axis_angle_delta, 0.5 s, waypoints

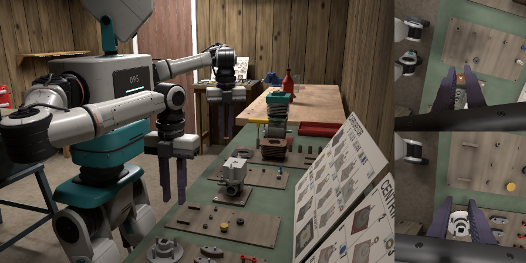R 385 -215 95, 0 0 -100, 100 3 0, 30. L 403 154 157, -1 1 -100, 91 42 0, 16. Base. Camera 732 -863 480, -38 88 -28, 92 39 -3

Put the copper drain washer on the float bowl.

right position: 0.0 0.0 0.0; rotation: 0.95 0.30 0.06 0.1
left position: 5.9 -9.9 -0.4; rotation: -0.03 -0.01 -1.00 19.8; gripper: 1.5
base: 0.0 0.0 0.0
